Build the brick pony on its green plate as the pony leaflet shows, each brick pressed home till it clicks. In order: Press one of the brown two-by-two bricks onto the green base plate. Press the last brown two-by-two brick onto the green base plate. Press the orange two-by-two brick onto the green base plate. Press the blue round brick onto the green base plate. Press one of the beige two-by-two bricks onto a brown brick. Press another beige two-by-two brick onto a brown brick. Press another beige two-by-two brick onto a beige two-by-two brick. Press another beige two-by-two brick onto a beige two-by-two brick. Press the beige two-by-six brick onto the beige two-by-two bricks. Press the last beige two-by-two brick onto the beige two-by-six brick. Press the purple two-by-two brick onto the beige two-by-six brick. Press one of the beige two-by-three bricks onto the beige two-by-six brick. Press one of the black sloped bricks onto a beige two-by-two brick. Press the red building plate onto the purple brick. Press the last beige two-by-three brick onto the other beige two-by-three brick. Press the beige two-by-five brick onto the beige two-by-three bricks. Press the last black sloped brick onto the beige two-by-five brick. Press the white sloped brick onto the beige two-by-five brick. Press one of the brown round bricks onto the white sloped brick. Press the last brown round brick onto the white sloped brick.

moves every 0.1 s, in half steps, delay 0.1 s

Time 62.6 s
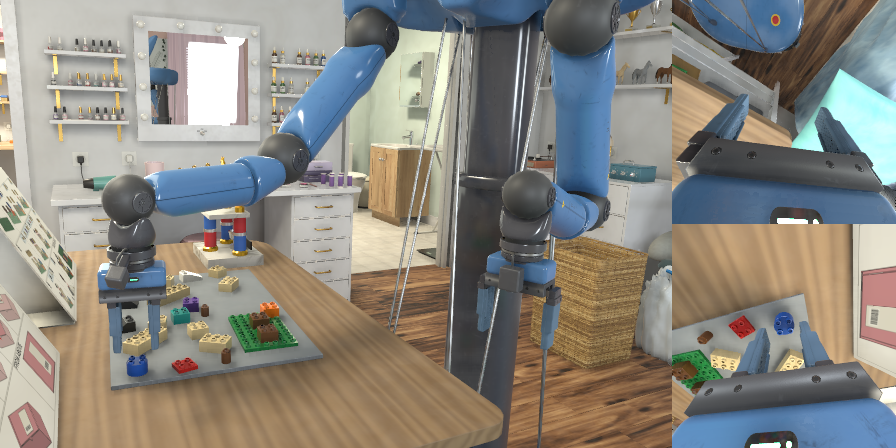C512 R425594453500600500404500471043e477524513 L575589461500600500576500435094e625545521

R500500500
hold
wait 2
R500506500
R501516498500502500500
R501526498
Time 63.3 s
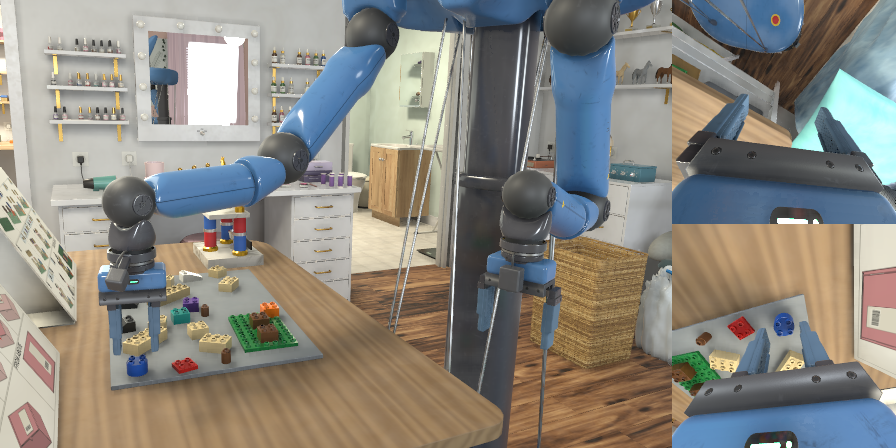C512 R425596453500600500404500472043e477523512 L575589461500600500576500435094e625545521

R501532498
R500526500
R500516500500502500460
R500508500500502500460
R500502500500500500460
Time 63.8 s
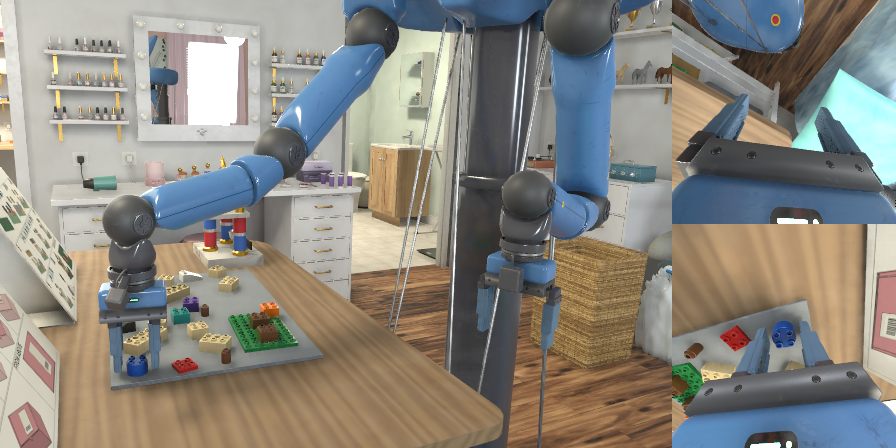C512 R425602452500600500404500472043e475521511 L575589461500600500576500435094e625545521

hold
hold
R502498501500500500469
R502496501
R501482503
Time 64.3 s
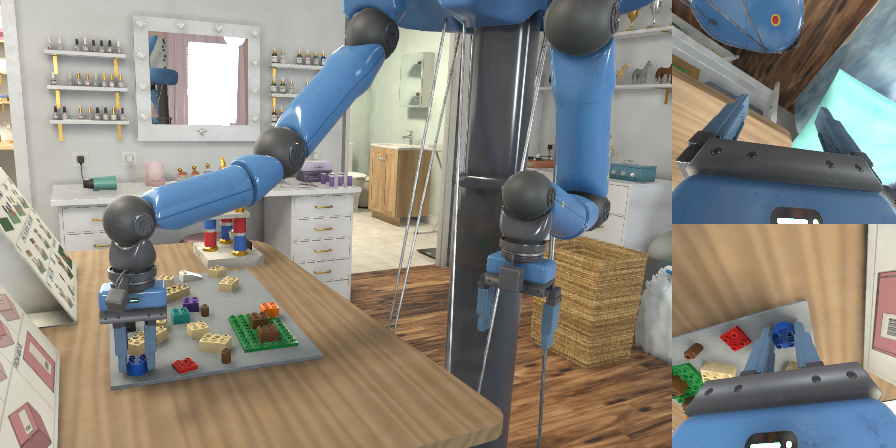C512 R425601452500600500404500472030e476521511 L575589461500600500576500435094e625545521

R505464510
R513450527
R523440541500498500500
R531436553
R542448574501498498500
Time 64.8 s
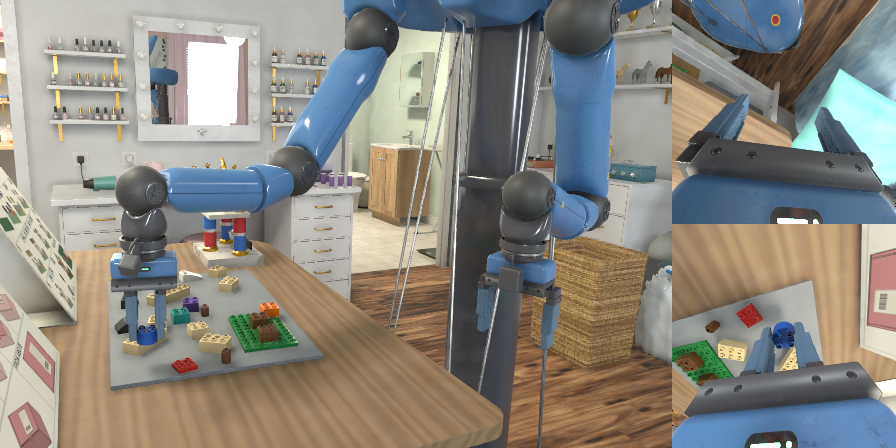C512 R431586463499600499404499471030e483533521 L575589461500600500576500435094e625545521

R550466592501496498500
R554486598
R554504598503496499500
R553520600503496499500
R554532598501496498500
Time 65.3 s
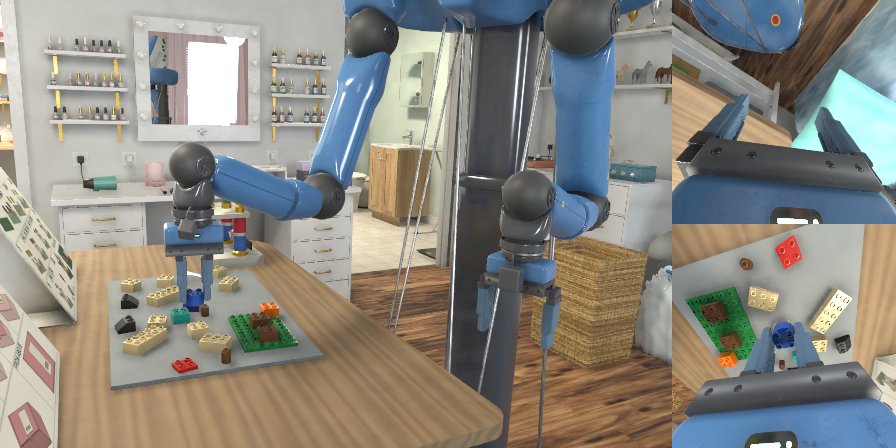C512 R446585490500600499405499468030e499547542 L575589461500600500576500435094e625545521

R552540593501496498500
R545540582
R534538561502498501500
R521534540
R510524519
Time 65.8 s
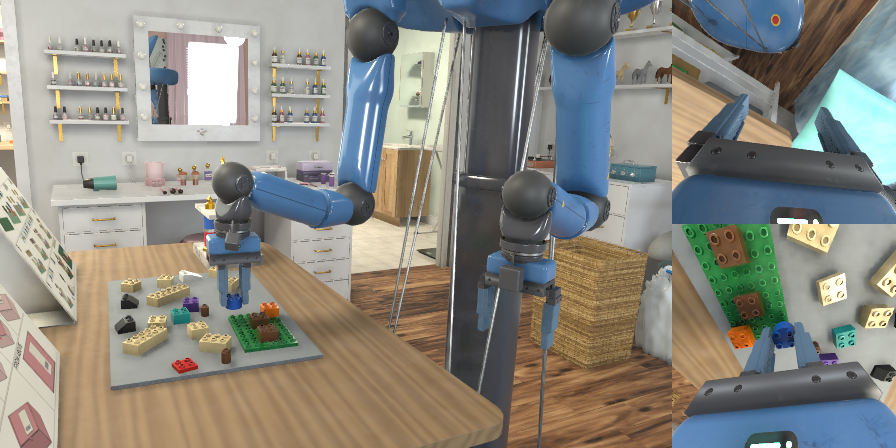C512 R456595507500600500406500466030e514552558 L575589461500600500576500435094e625545521

R504514506
hold
hold
hold
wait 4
R500506500
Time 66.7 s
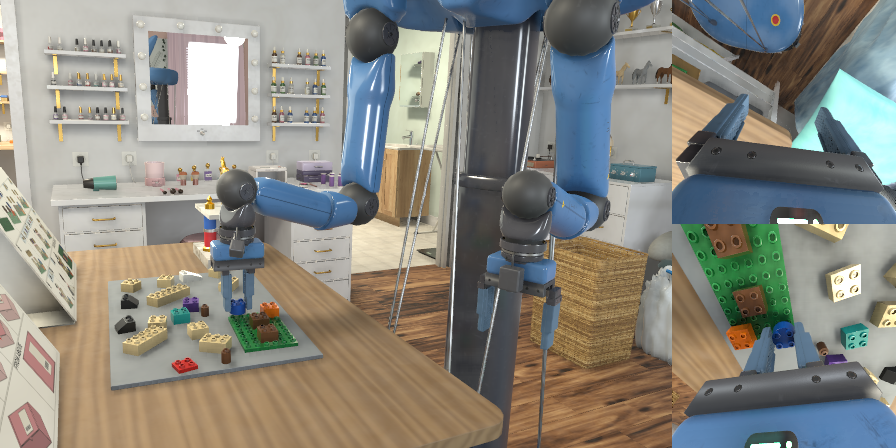C512 R456597507500600500406500466030e515552559 L575589461500600500576500435094e625545521

R500510500
R500510500
R500508500
R500506500
R500504500
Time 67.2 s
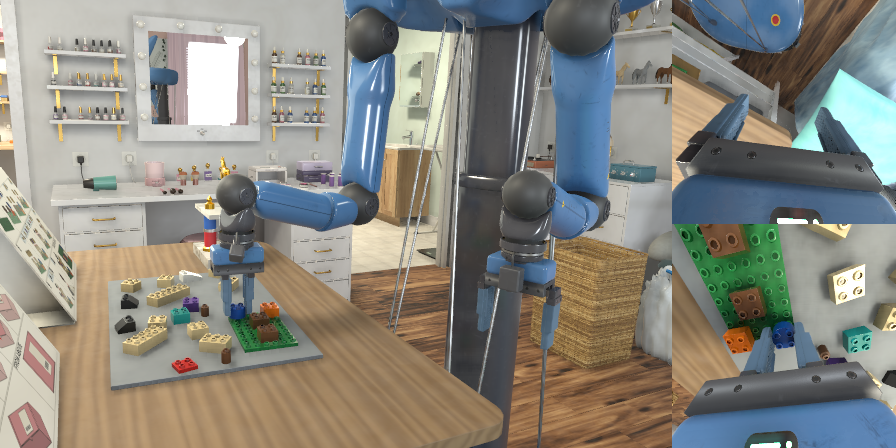C512 R456599507500600500406500466030e515552559 L575589461500600500576500435094e625545521

R502508501
R502512501
R502516501
R502520501
hold
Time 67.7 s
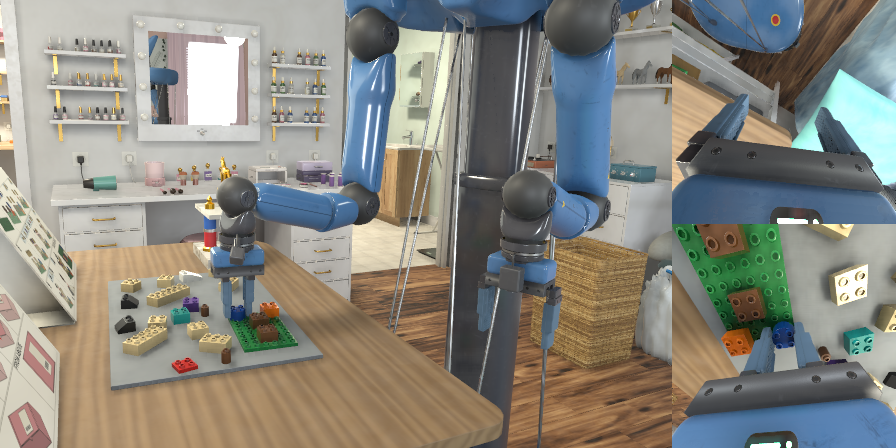C512 R456600507499600500406499466030e515552559 L576589461500600500576500435094e625545521

hold
hold
R502510501
R502502501501500498513
R502500501
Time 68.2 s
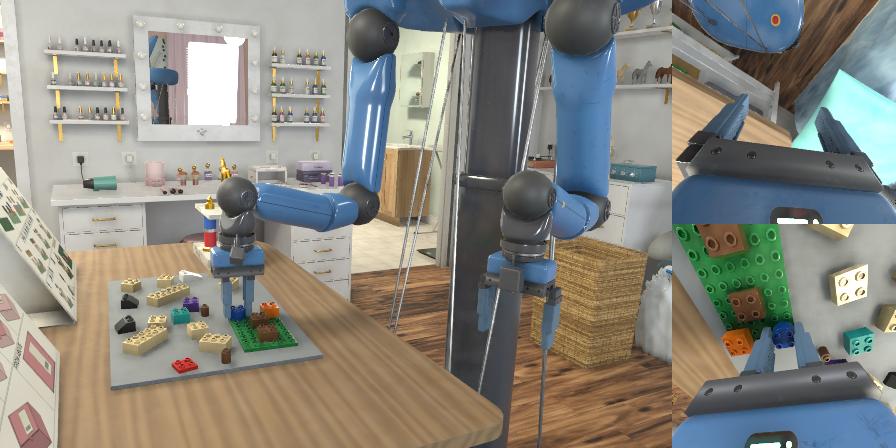C512 R456600507500600500406500466030e515552559 L575589461500600500576500435094e625545521

hold
hold
R500496500
R500484500
R498470499
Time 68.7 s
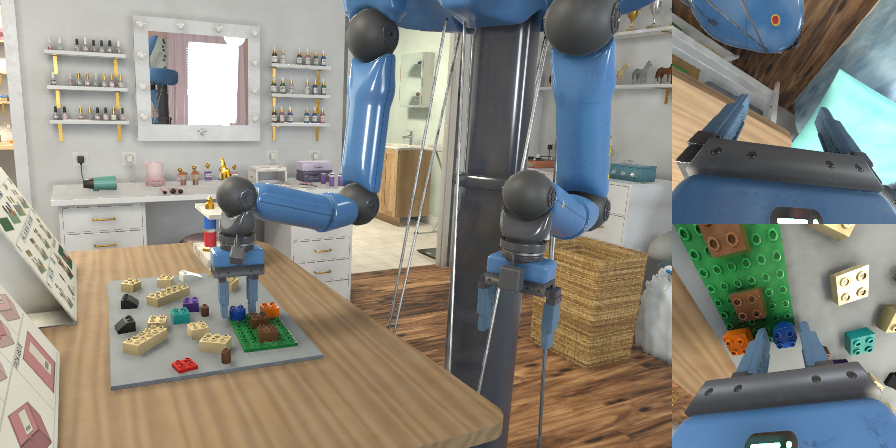C512 R456598507500600500406500466043e515552559 L575589461500600500576500435094e625545521

R498464499
R494464504
R476470517500506500500
R451476532500514500500
R425484548500520500500
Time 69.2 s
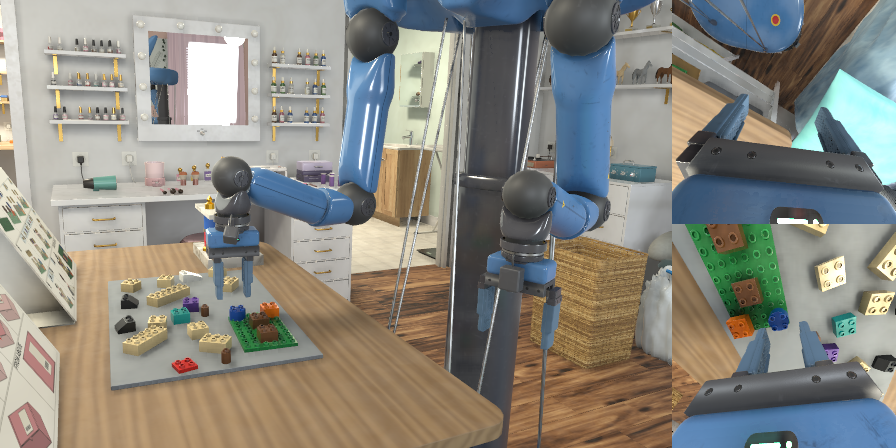C512 R450590511500600500404500470043e512552557 L575589461500600500576500435094e625545521

R403490561500524500500
R397494567500526500500
R394498568500528500500
R395504566502528501500
R397506567501526503500
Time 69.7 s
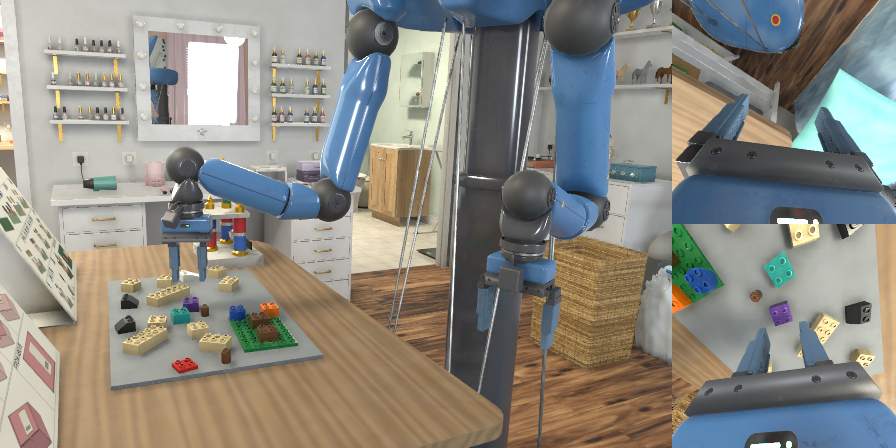C512 R422589529501600500400501495043e495548555 L575589461500600500576500435094e625545521

R397508567501526503500
R397510567500528500500
R400510564500526500500
R408512559501524503500
R431512544501518503500
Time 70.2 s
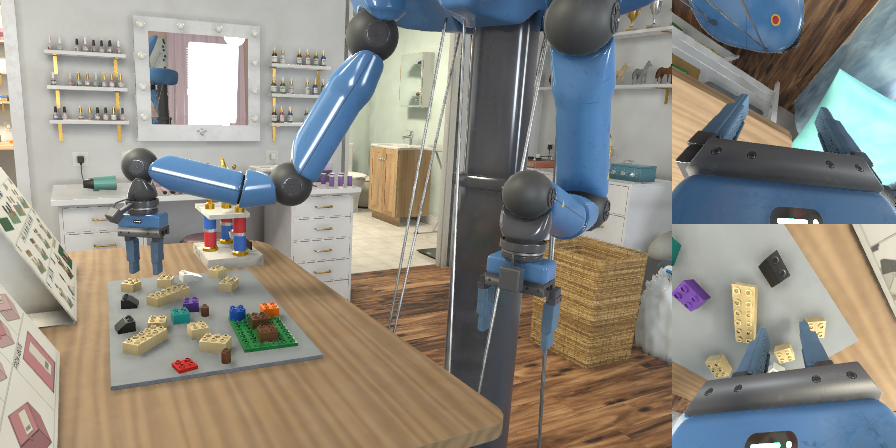C512 R393592548501600500402501522043e473539557 L575589461500600500576500435094e625545521

R455510527501512503500
R478508513
R492504503
R498502499500500500500
hold
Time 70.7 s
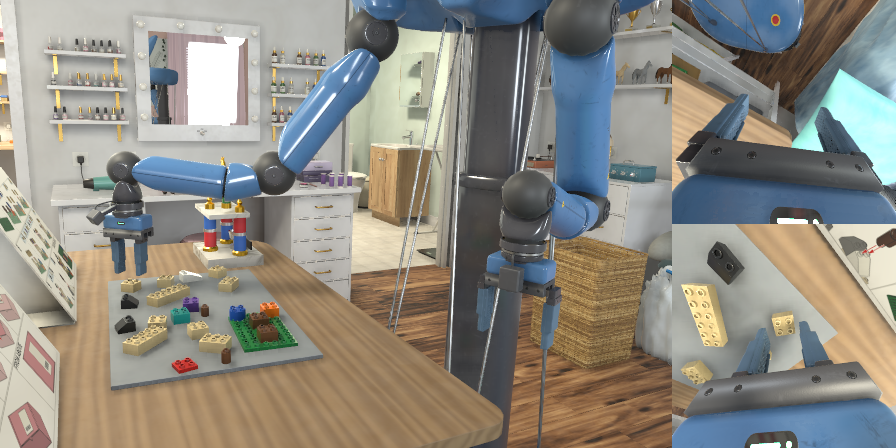C512 R389594551500600500403500525043e468536558 L575589461500600500576500435094e625545521

R500502500
hold
hold
hold
R501506498
R501514498
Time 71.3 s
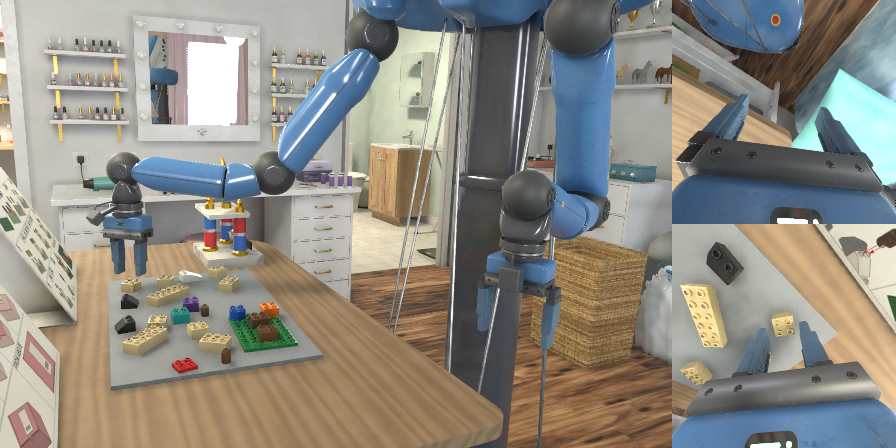C512 R389594551500600500403500525043e468536558 L575589461500600500576500435094e625545521

R500524500
R500530500500502500500
R500526500
R500518500500500500460
R500508500500500500460
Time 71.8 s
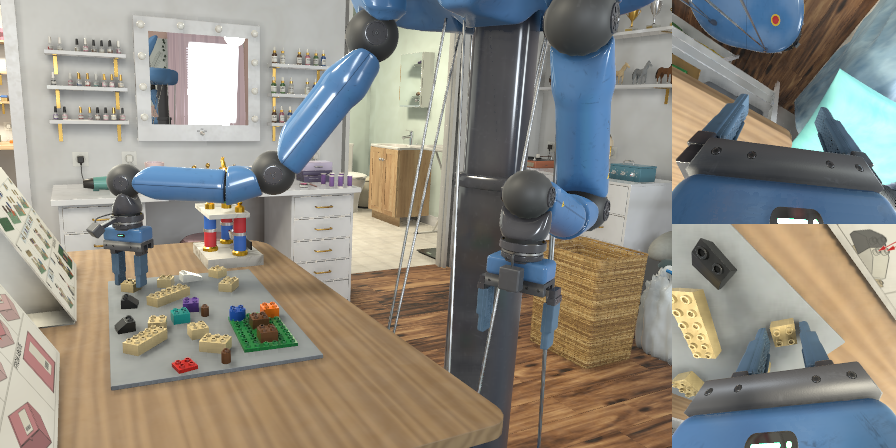C512 R389601551500600500403500526043e468536558 L575589461500600500576500435094e625545521

R500500500499500502460
hold
R500500500500500500500
R500500500500500500469
R500498500
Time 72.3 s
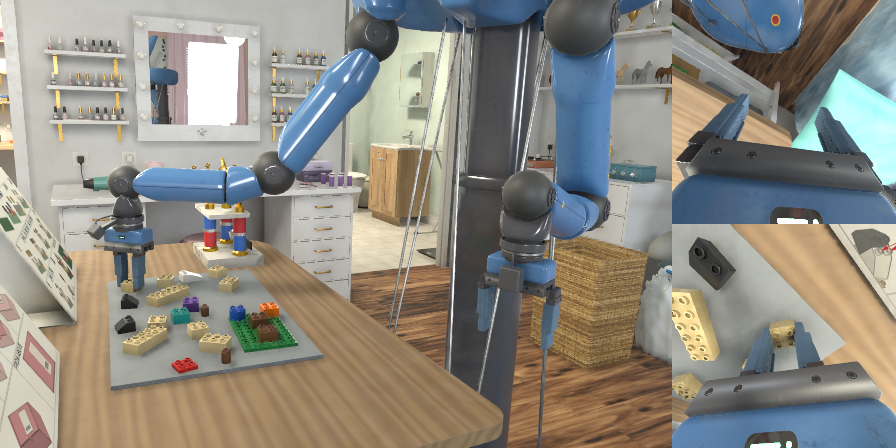C512 R389601550500600500403500526030e468536558 L575589461500600500576500435094e625545521

R500482500
R503464497
R521450485501496498500
R543444467501490498500
R569450445500486500500
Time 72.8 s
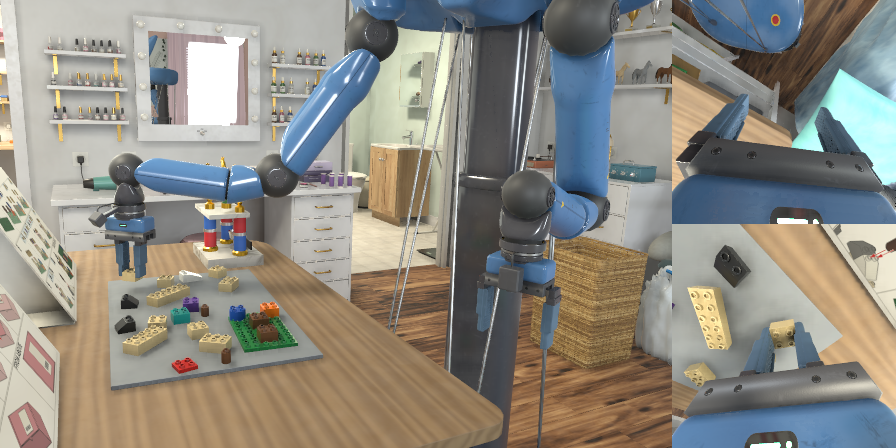C512 R395590545499600500402499521030e472539557 L575589461500600500576500435094e625545521

R590462430500482500500
R599474423501480498500
R601482422501480498500
R601492422499478497500
R599498423499478497500
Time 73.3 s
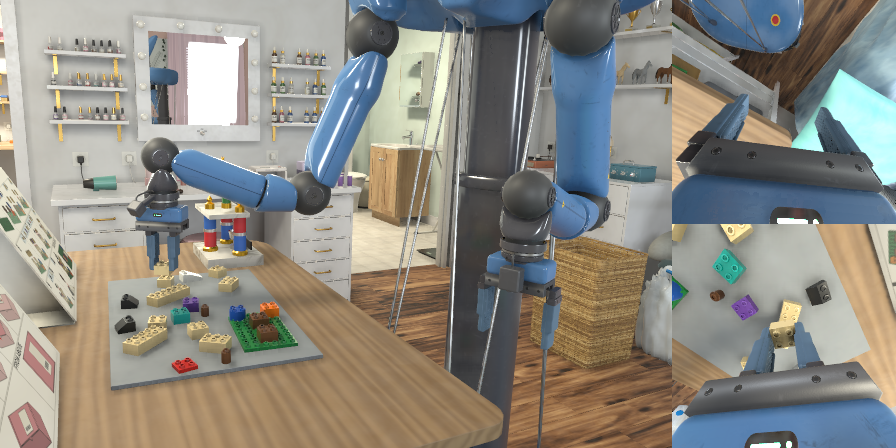C512 R419584526499600500400499504030e491547553 L575589461500600500576500435094e625545521

R600504421501480498500
R601508422500480500500
R601510422498478499500
R600512421499478497500
R600514421499480497500
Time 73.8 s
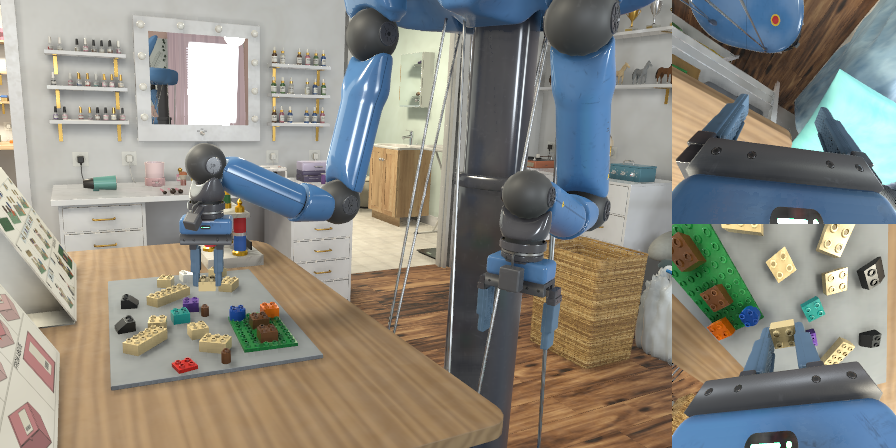C512 R446586505500600500401500484030e506551552 L575589461500600500576500435094e625545521

R599516423498480499500
R596516426500480500500
R586516433500482500500
R565516448499486497500
R544514465499490497500
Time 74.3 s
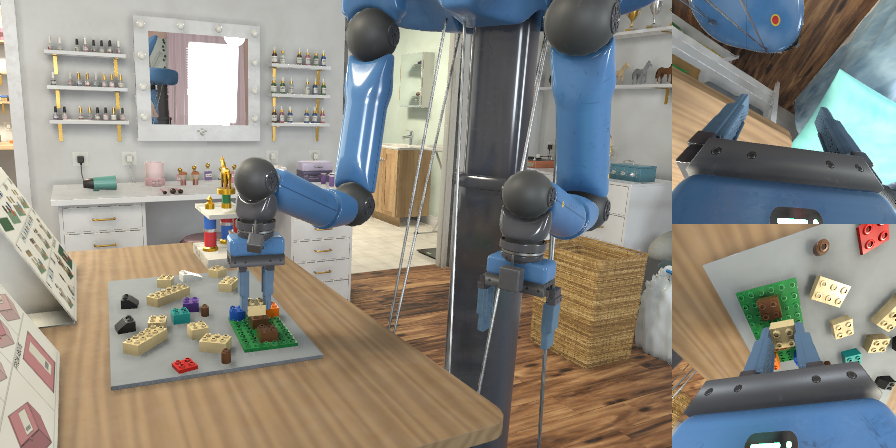C512 R471590485500600500406500467030e512551551 L575589461500600500576500435094e625545521

R522510481
R509508493
hold
hold
hold
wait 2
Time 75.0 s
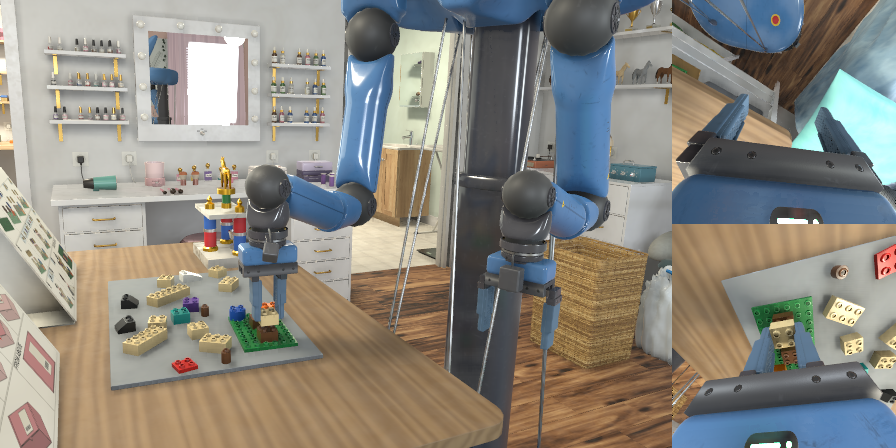C512 R473592484500600500406500466030e512551550 L575589461500600500576500435094e625545521

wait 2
R500506500
R500510500
R500510500
R499508502
hold
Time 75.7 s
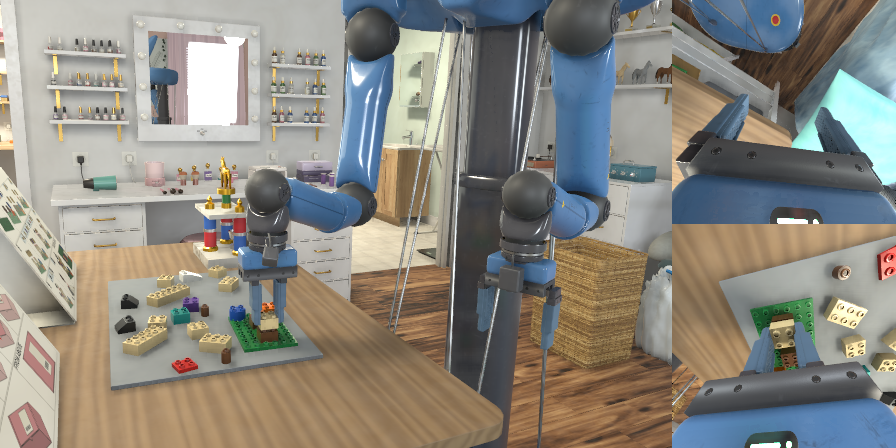C512 R473594484500600500406500466030e513551551 L575589461500600500576500435094e625545521

R500504500
R500508500
R500514500
R500518500
R500520500
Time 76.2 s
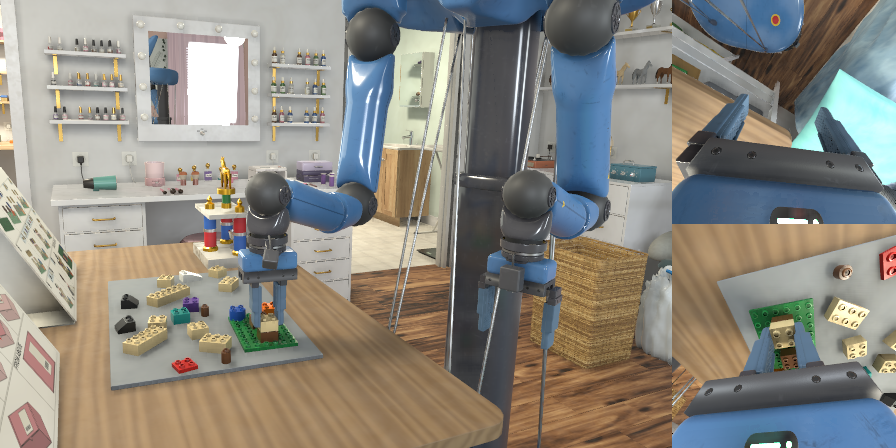C512 R473595484500600500406500466030e513551551 L575589461500600500576500435094e625545521

R500520500
hold
hold
R500510500
R500502500500500500513
R500500500
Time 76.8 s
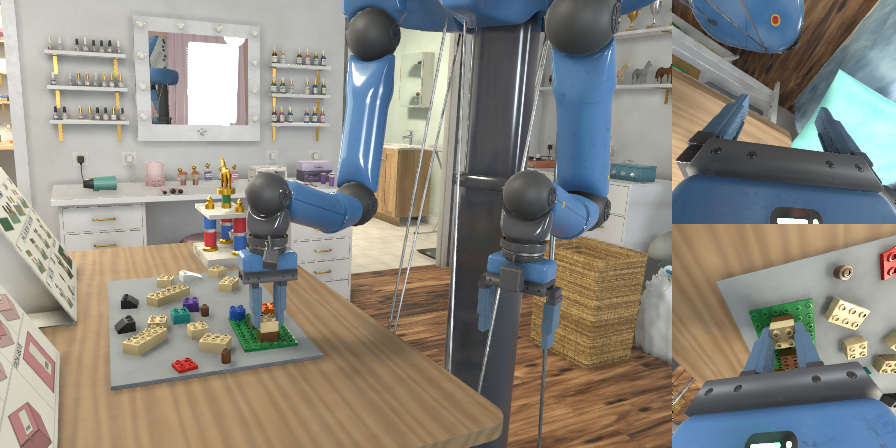C512 R473595484500600500406500466030e513551551 L575589461500600500576500435094e625545521

hold
hold
R500496500
R500484500
R500470500
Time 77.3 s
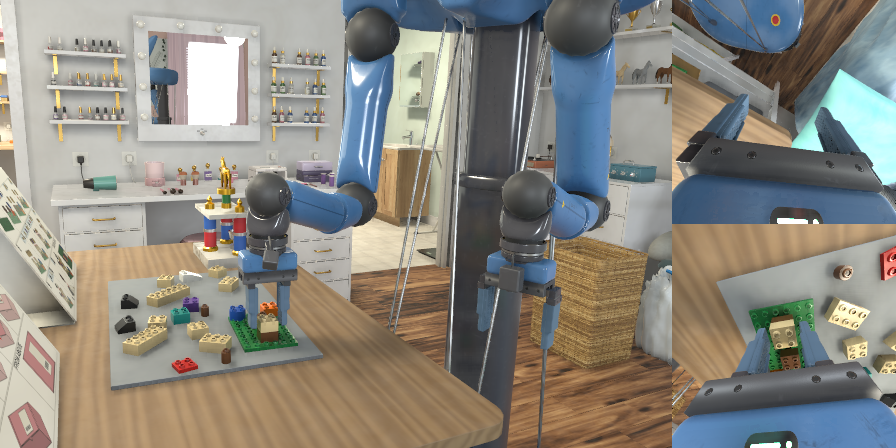C512 R473593484500600500406500466043e513551551 L575589461500600500576500435094e625545521

R500464500
R496468500
R474480505500496500500
R450490508500492500500
R425502511501490498500
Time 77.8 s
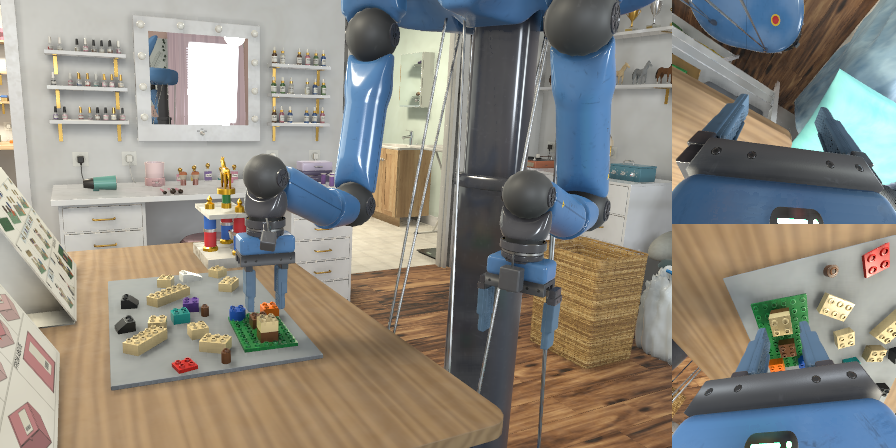C512 R469587484500600500407499464043e510551548 L575589461500600500576500435094e625545521

R408512516500488500500
R404518516500486500500
R411520515500486500500
R433520512501490503500
R456518509501494503500
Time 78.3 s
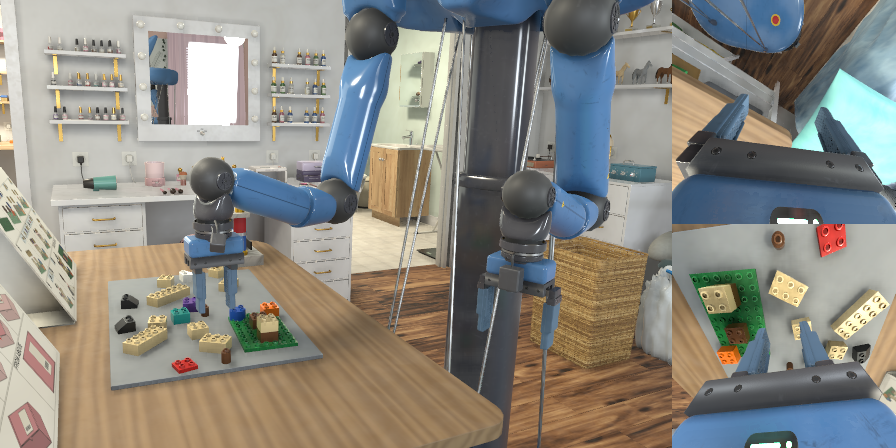C512 R444591489500600500412500452043e500548543 L575589461500600500576500435094e625545521

R477514504499496502500
R494510500
R498506499
hold
hold
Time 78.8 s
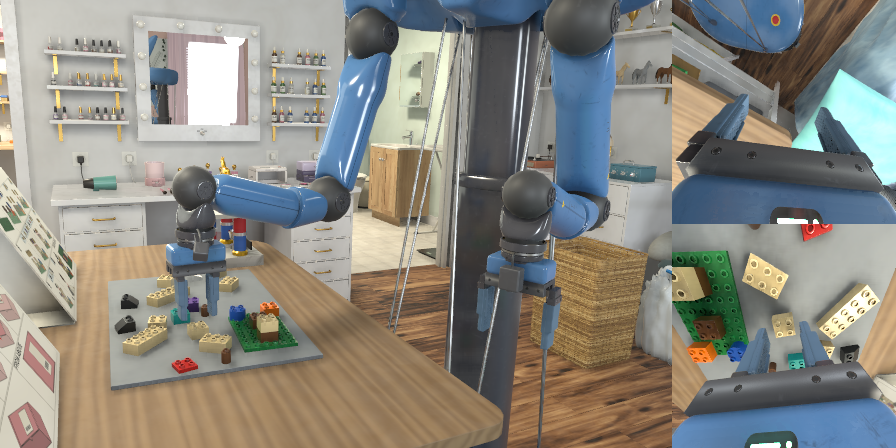C512 R440594489500600500413500451043e498547543 L575589461500600500576500435094e625545521

hold
R502506501
R502514501
R500526500
R500532500
R500526500
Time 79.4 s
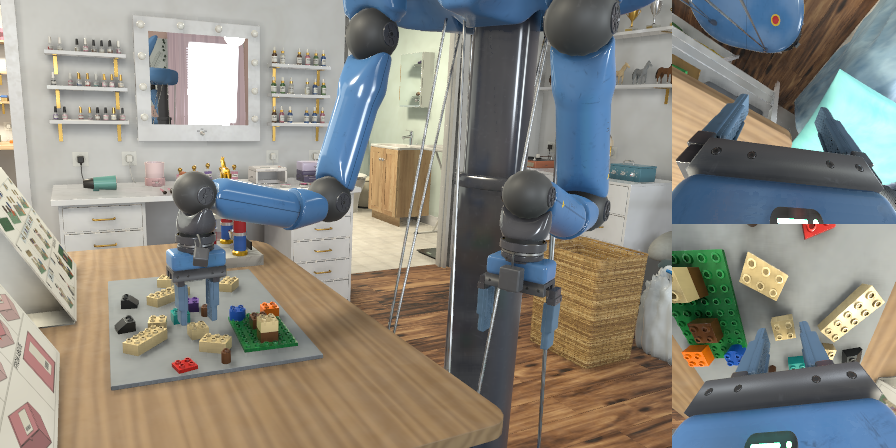C512 R441599489500600500413500451043e499548543 L575589461500600500576500435094e625545521

R500516500
R500508500500502500500
hold
R500500500500500500500
R500498500500500500460
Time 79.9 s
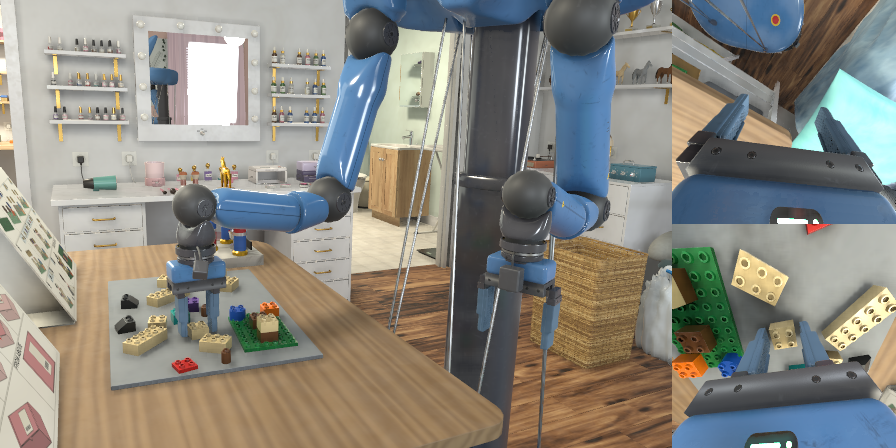C512 R440601489500600500412500452043e499548543 L575589461500600500576500435094e625545521

R500500500500500500460
R500500500500500500460
hold
hold
R500500500500500500469
R502496501
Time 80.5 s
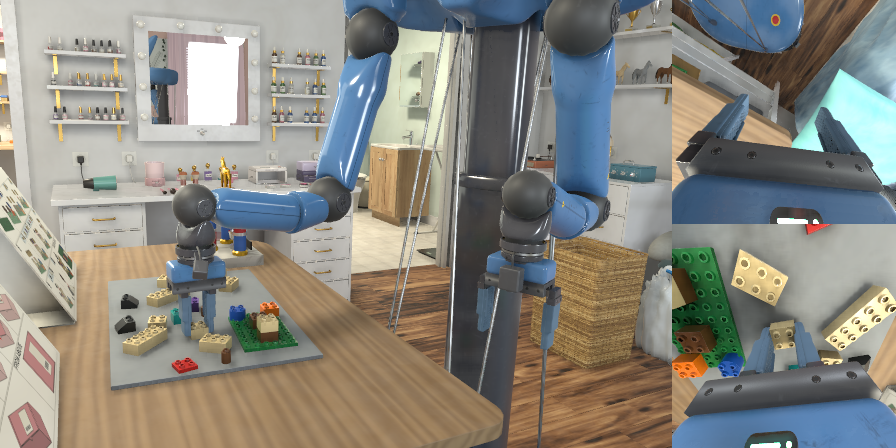C512 R440601489500600500412500452030e499548543 L575589461500600500576500435094e625545521

R504482501
R509466504
R526450510500504500500
R549444517500508500500
R566456524500512500500
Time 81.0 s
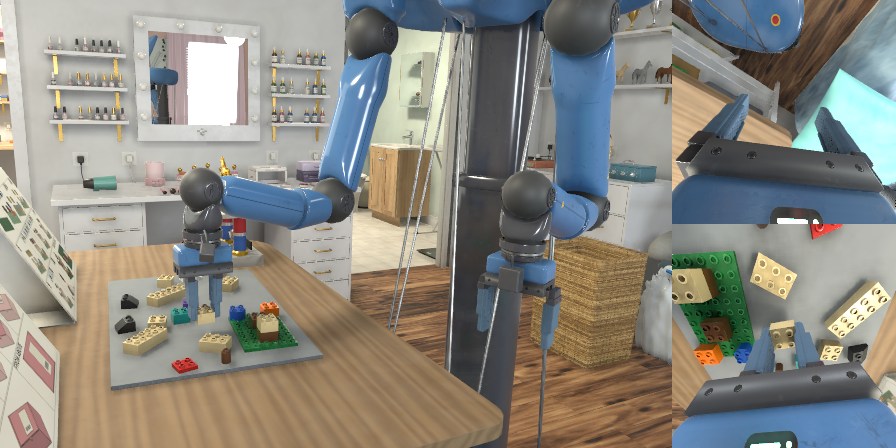C512 R448590492499600499411499455030e503549546 L575589461500600500576500435094e625545521

R575476527501514498500
R575494527501512498500
R568506524501510498500
R551512518500508500500
R534514513500506500500
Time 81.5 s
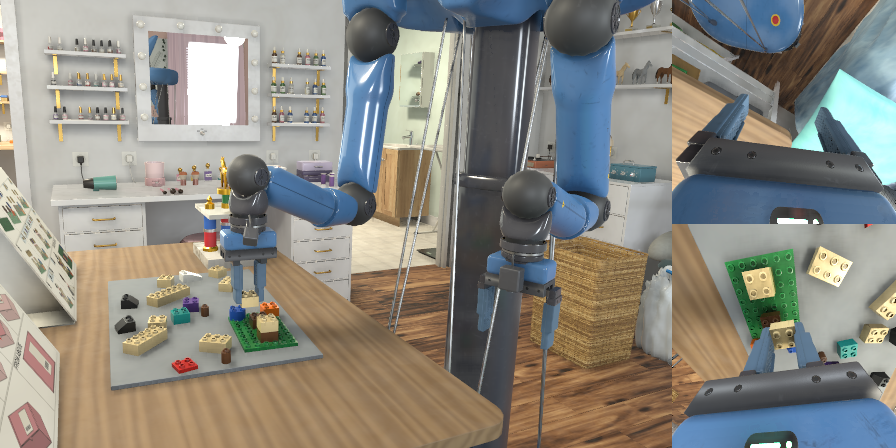C512 R465589498499600500407499464030e515552557 L575589461500600500576500435094e625545521

R519514507
R506510502
R502506501
hold
hold
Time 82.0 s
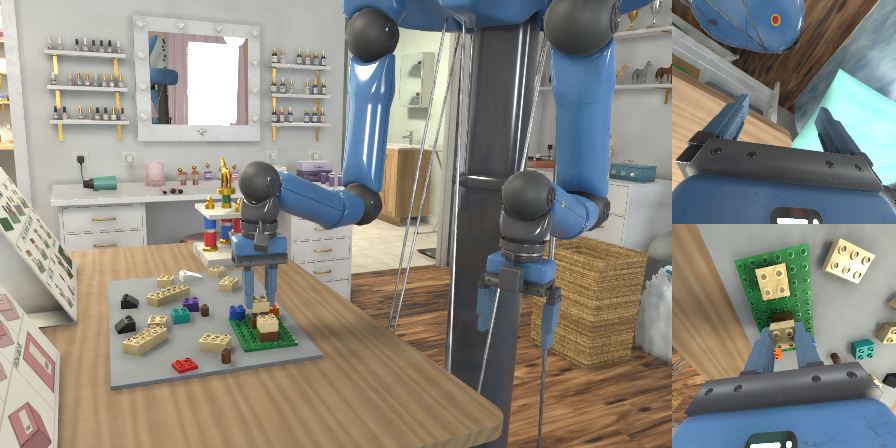C512 R467592499500600500406500465030e516552559 L575589461500600500576500435094e625545521

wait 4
R500504500
R500510500
R500510500
R501508498
hold
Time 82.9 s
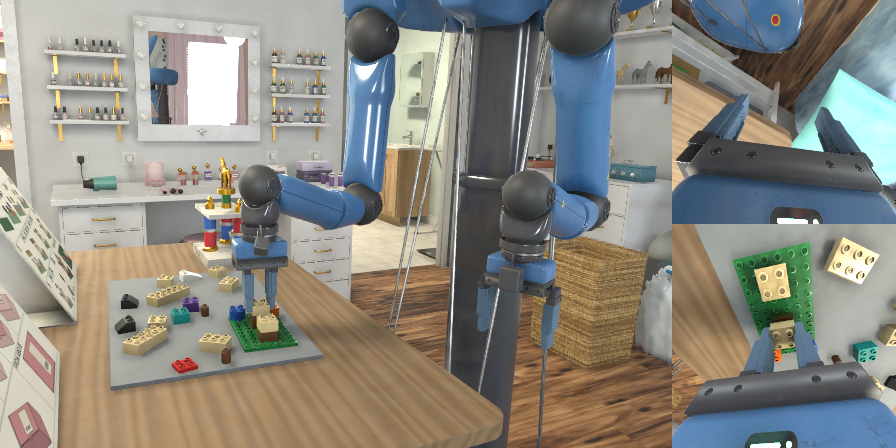C512 R467594499500600500406500465030e517552559 L575589461500600500576500435094e625545521

R500504500
R500508500
R500512500
R500516500
R500520500
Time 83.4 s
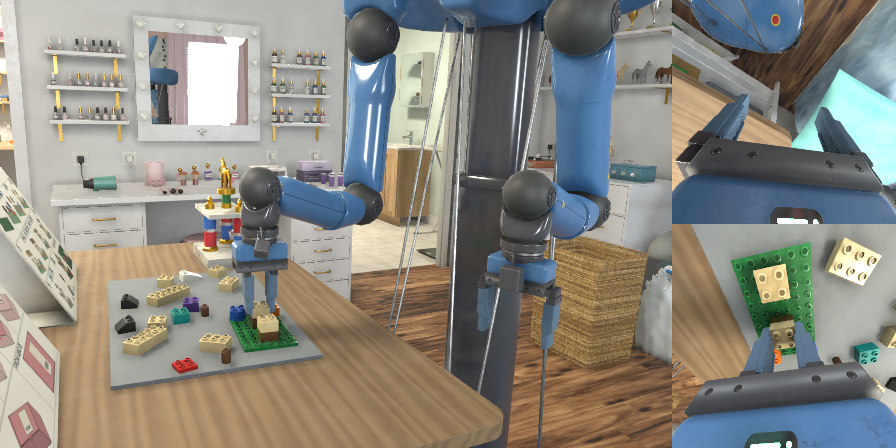C512 R467595499499600500406499465030e517552559 L575589461500600500576500435094e625545521

hold
hold
hold
R500508500
R499502502501500498513
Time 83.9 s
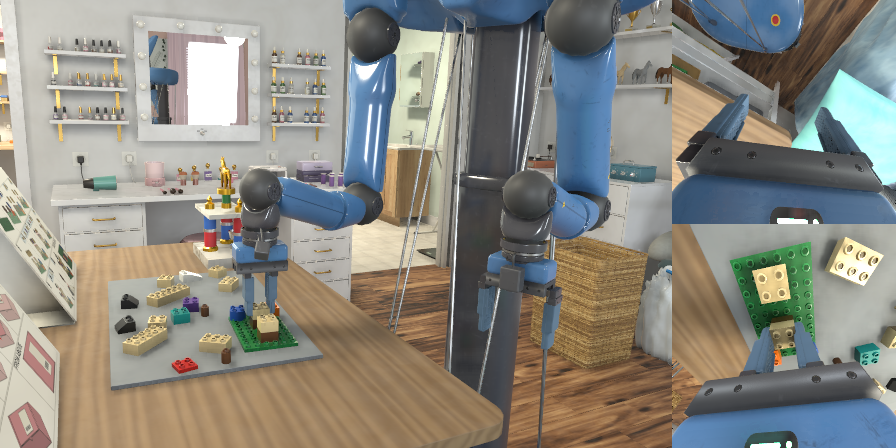C512 R467595499499600500406499465030e517552559 L576589461500600500576500435094e625545521

R500500500
hold
hold
hold
hold
